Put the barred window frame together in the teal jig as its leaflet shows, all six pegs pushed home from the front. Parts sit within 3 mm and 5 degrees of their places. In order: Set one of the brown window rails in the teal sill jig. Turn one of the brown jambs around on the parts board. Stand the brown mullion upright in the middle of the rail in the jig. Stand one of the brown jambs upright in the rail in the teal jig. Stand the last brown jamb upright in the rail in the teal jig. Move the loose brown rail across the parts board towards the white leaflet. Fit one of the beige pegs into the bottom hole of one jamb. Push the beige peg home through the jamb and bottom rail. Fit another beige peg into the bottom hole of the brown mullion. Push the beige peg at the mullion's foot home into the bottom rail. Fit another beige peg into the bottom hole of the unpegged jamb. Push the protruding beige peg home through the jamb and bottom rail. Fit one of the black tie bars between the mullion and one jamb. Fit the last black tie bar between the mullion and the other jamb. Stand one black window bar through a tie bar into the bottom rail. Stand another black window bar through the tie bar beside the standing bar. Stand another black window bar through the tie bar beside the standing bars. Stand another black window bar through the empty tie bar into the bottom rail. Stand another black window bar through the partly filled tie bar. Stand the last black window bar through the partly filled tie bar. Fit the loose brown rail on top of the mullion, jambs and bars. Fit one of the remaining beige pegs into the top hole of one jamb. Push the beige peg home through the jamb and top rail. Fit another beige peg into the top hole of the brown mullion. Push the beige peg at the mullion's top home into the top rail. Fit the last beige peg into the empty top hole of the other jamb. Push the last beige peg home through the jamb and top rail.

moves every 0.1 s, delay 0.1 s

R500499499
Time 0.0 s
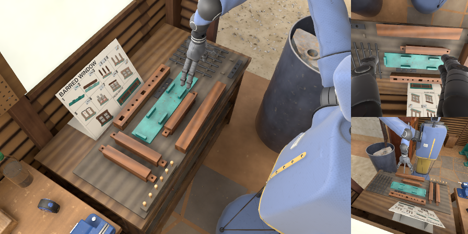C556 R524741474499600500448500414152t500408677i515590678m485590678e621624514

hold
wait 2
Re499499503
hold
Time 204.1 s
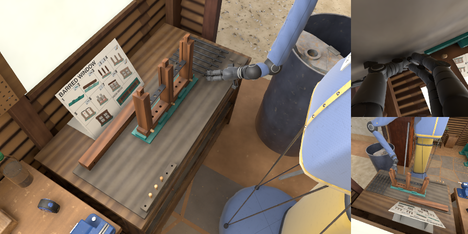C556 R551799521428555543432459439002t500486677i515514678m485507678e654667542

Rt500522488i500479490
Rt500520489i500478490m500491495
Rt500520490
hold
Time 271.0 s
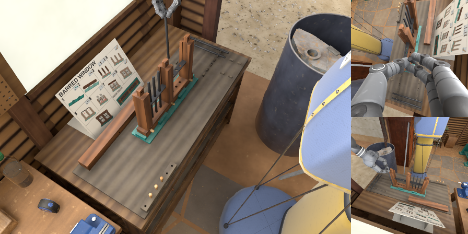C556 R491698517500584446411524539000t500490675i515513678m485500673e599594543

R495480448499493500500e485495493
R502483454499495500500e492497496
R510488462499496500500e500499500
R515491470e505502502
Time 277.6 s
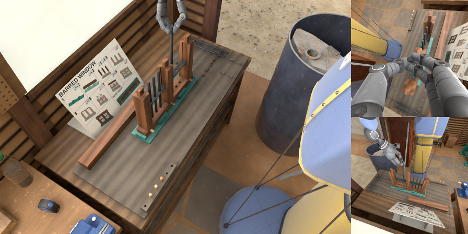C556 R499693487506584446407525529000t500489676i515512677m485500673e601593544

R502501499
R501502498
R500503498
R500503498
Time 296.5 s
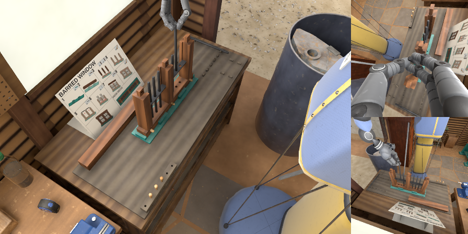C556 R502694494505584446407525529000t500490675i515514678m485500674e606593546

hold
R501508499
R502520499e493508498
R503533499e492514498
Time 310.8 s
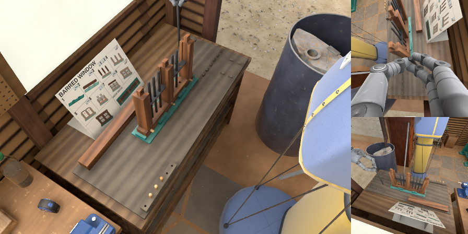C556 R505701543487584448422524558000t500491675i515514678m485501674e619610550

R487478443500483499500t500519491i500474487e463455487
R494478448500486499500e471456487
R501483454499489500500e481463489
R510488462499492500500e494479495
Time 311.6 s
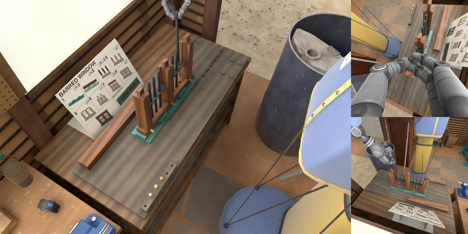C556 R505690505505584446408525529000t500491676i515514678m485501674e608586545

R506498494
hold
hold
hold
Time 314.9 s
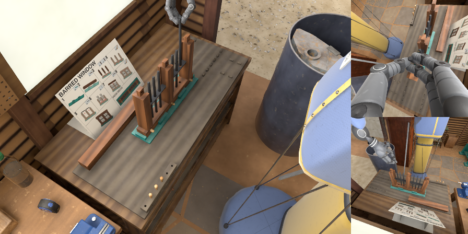C556 R507692502506584446407525529000t500491676i515514678m485501674e610589546

R501503498
R501502498
hold
hold
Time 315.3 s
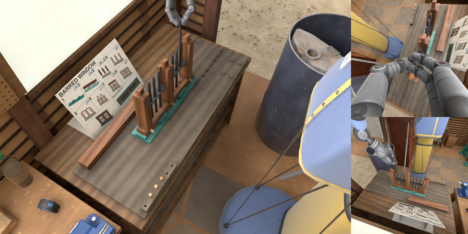C556 R507694502506584446407525529000t500491676i515514678m485501674e610590547

hold
R501508499
R502520499e495509500
R504533499e494513500
R504541500
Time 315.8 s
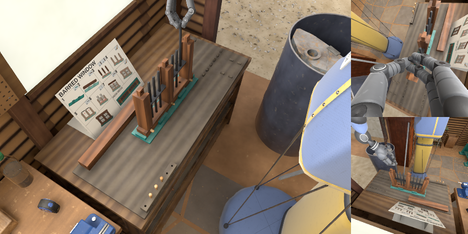C556 R508699502506584446408525529000t500491676i515514678m485501674e609591547

R504542499
R503538498
R502528498
R502518498t500517492i500472485e493509497
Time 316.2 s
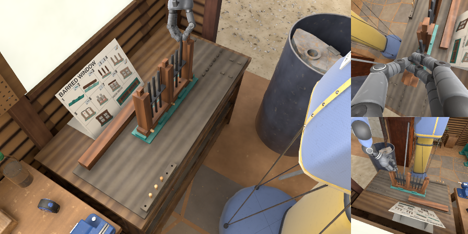C556 R509717502506584446408525528000t500491676i515514678m485501674e607600547

R501507499
R501501499
hold
hold
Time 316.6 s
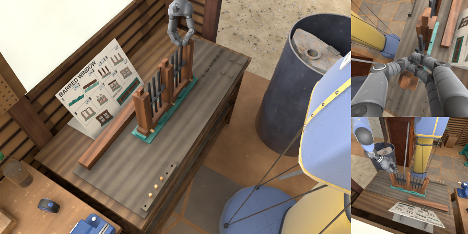C556 R509723502506584446408525529000t500490676i515514678m485501674e606602547

hold
R500500498
R501502498
R501503498
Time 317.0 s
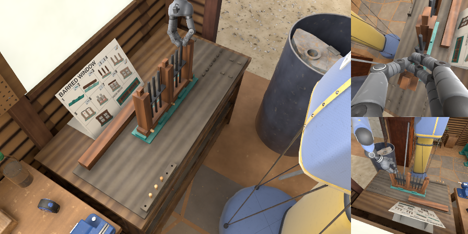C556 R509724502506584446408525529000t500490676i515514678m485501674e606602547

R501503499
hold
hold
R500498498
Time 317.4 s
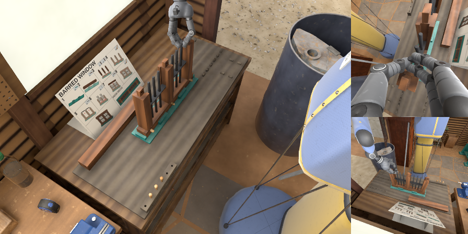C556 R509725502506584446408525529000t500490676i515514678m485501674e605604546

hold
hold
hold
R500502499
R500505499
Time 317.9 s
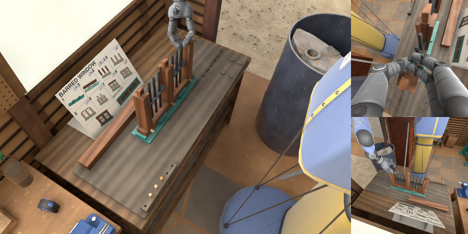C556 R509726502506584446407525529000t500490676i515514678m485501674e605604546

R500506499
R500505499
R500503499
hold
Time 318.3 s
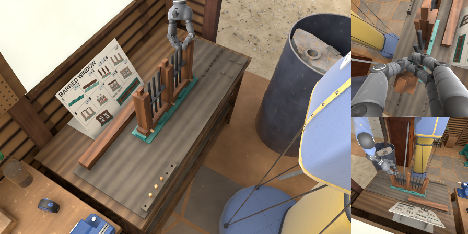C556 R509729502506584446408525529000t500490676i515514678m485501674e604605546

hold
hold
R501498498t500509497i500485494m500496498
Rt500501500i500499500m500499500
Rt500499500i500501500m500502500
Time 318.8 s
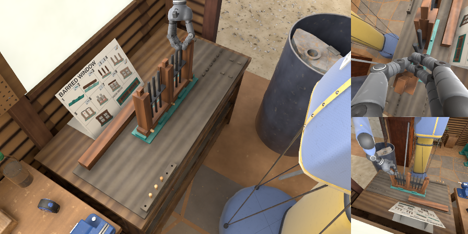C556 R509729502506584446408525529000t500490677i515514678m485501674e604606546

Rt500498500i500502500m500503500
Rt500497499i500503499m500504500
Rt500493499i500505499m500509501
Rm500511502
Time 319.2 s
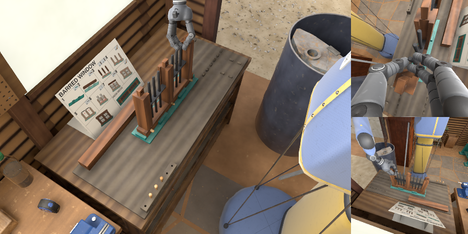C556 R509729502506584446407525529002t500486676i515517678m485505674e604606546

Rt500496500i500501500m500510503
Ri500498500
Rm500504501
R501495498i500498500m500502501
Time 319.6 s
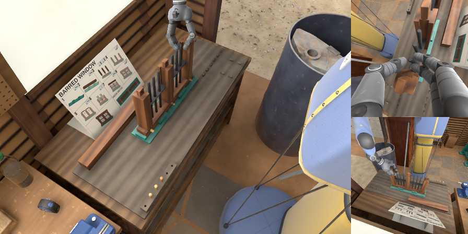C556 R509729502506584446408525529014t500481676i515519678m485515677e604606546

R500488499
R500480499
R501474499e500487498
R501475498
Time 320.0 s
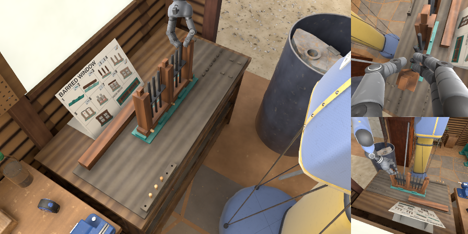C556 R509724502506584446408525529014t500481676i515518678m485517678e605604546

R500481498
R500488498
hold
hold
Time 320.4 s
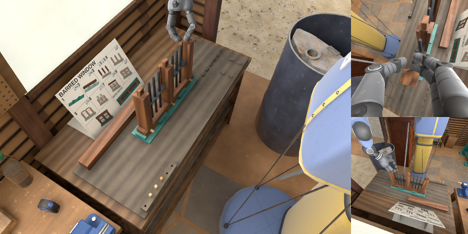C556 R508717502505584446407525529014t500481676i515518678m485517678e607599547

hold
hold
R495498496501495502500t500491500i500509500m500509500
R488498494501489505500t500483500i500517500m500518500
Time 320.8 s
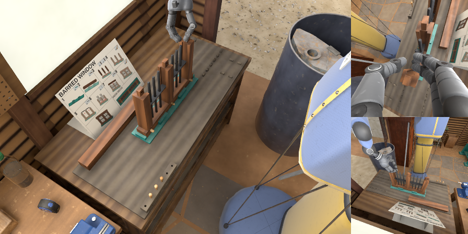C556 R508717502506584446407524528014t500481676i515518678m485517678e607599547

R479499491501483507500t500476500i500524500m500524500
R474501488502478509500t500479500i500521500m500522500
R470502485503475510500e451488477
R468504483502473511500e448487473
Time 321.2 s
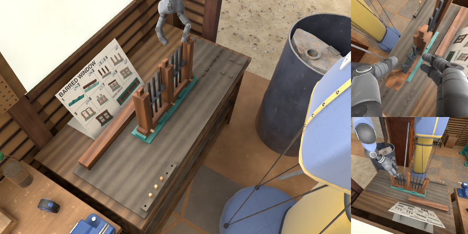C556 R498718499511586450401513501065t500455676i515542678m485543678e594597542

R468505482502472511500m500502500
R470508481502472511500
R470510480502472511500e457507473
R469512479502472511500
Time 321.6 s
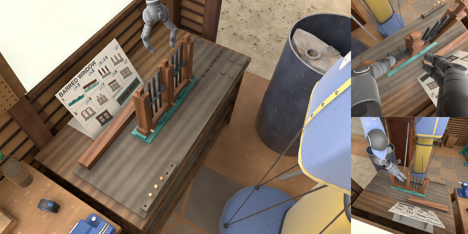C556 R484721491517589458409498459072t500452676i515546678m485546678e573591530

R470515477501472511500
R470515475501472511500e461512469
R471517474502472510500e462515468
R471519474502472510500e463515466
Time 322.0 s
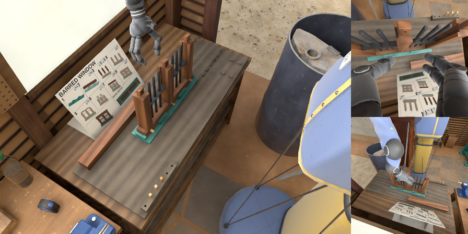C556 R470728482519592466436486425072t500452676i515546678m485546678e556594517

R471521473502471510500e466519467
R472522472502471510500
R474522470502472509500e470521465
R473521470502472509500e471520466
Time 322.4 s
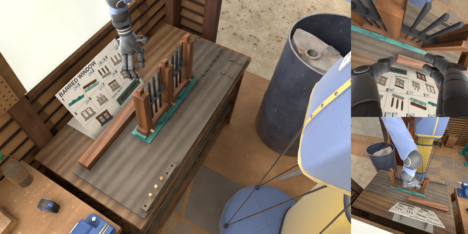C556 R458739471518596477477482405072t500452676i515546678m485546678e541600503

R474523469502471509500e473524466
R474523468502471509500
R476524467502471508500e477523463
R476523467502471508500e480523463
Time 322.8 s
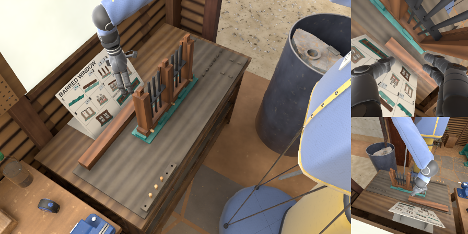C556 R445749458515598486522483404072t500452676i515546678m485546678e530608488

R477524466502471508500e482525464
R477523465502471509500e484523466
R479526464503471509500e486527467
R479525465503473508500e487527465
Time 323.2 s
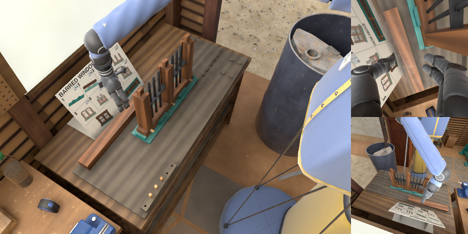C556 R435760443508600494563490423072t500452676i515546678m485546678e522617473

R483529470503477506500e490533466
R488532477503483505500e495535472
R494528487502491504500
R499520495501497502500
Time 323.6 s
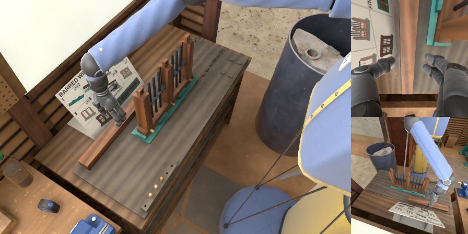C556 R428774432501600500584499446072t500452676i515546678m485546678e518629459

R501509499500499501500
R502503499
hold
hold
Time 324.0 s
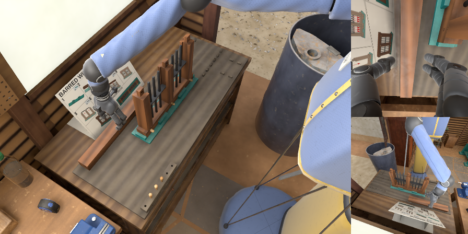C556 R427778431500600500585500448072t500452676i515546678m485546678e517633457

hold
R500506499
R500514499
R500522498e503530485
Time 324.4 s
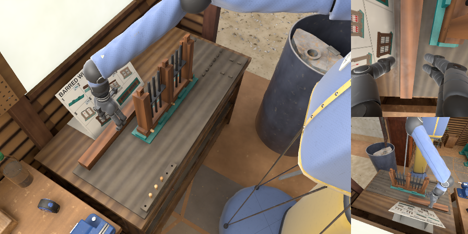C556 R427780431500600500585500448072t500452676i515546678m485546678e517634456

R500525500e503535483
R501526500
R500522499
R501518498
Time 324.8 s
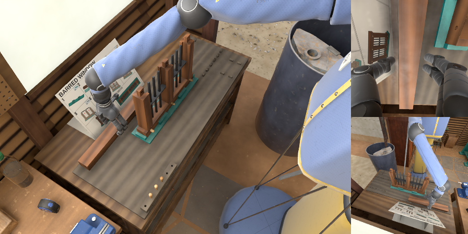C556 R427791432501600500585499448072t500452676i515546678m485546678e518646451

R501512499
R501506499
R501501499
R501498499
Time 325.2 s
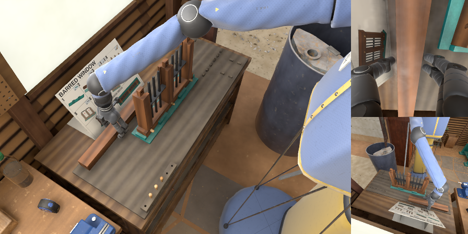C556 R427797432501600500585500448072t500452676i515546678m485546678e519651447

hold
Rt500504500i500496500m500496500
Rt500505500i500495500m500495500
Rt500505500i500495500m500495500
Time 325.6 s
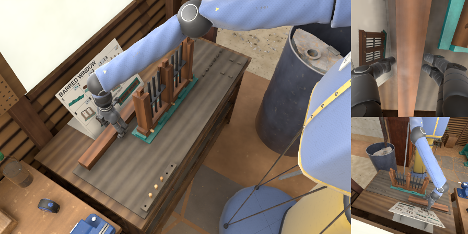C556 R427796432500600500585500448068t500454676i515544678m485545678e519651447

Rt500505500i500495500m500495500
Rt500505500i500495500m500495500
Rt500505500i500495500m500495500
Rt500505500i500495500m500495500
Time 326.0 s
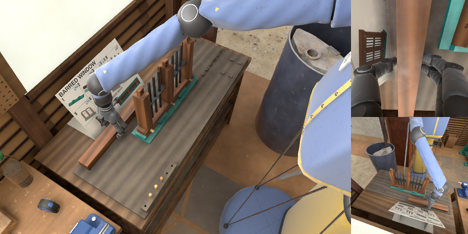C556 R427796432500600500585500448056t500460676i515538678m485539678e519651447

Rt500499500i500495500m500494500
Rt500504499i500497499m500496499
Rt500515497i500490498m500490498
Rt500525493i500484496m500484495
Rt500527492i500481495m500481495
R502496499t500527492i500480495m500479495
R502487499t500526492
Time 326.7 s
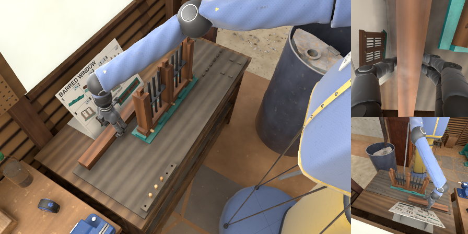C556 R427797432500600500585500448050t500463676i515535678m485535678e519651447

R502475500m500479494
R505460507
R511450517500500499500
R517448530
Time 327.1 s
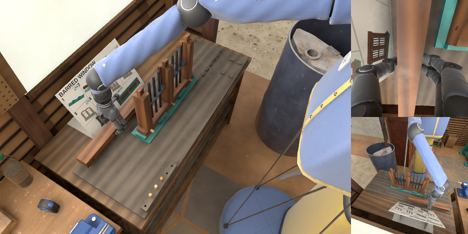C556 R427788433500600500585500448050t500463676i515536678m485536678e519643455

R523452538499500498500
R527454541
R527452538499500498500e519463544
R529450535e520461541
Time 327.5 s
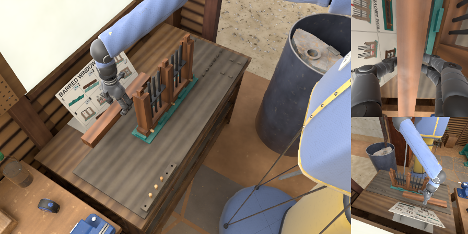C556 R436768448501600500585499448050t500463676i515536678m485536678e526626479

R530449532
R531449531
R532448529
R533447528
